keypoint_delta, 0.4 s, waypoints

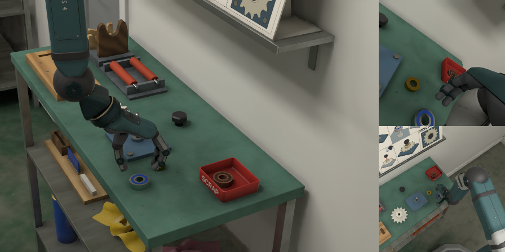R -77 736 1068, 3 100 1, 99 -3 15, 48, tips 15 15 124, 24 78 125, 7 78 125. Camera 789, 2 52 86, 100 -3 0

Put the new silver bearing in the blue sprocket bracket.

R500538499495500499504500501t500501500i500500500m500500500
